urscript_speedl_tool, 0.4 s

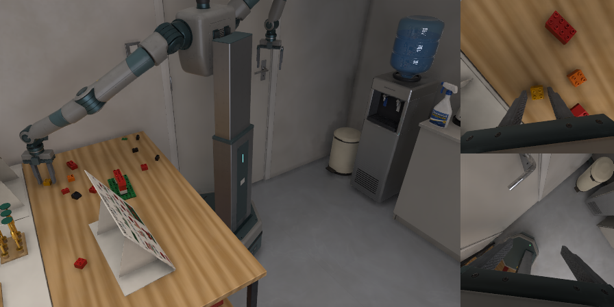R 244 704 2161, 0 100 0, 96 0 -26, 128. L -896 1011 1367, 0 100 0, 100 0 8, 54. Base. Camera 1030, 0 53 85, 100 0 0

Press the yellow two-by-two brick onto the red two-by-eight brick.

speedl(in_tool([0.000, 0.000, 0.000, 0.00, 0.00, 0.00]), a=5) # right
rq_move(0) # right
speedl(in_tool([-0.001, 0.001, -0.010, 0.00, 0.00, 0.00]), a=5) # left
rq_move(213) # left
set_base([0.000, 0.000, 0.000])
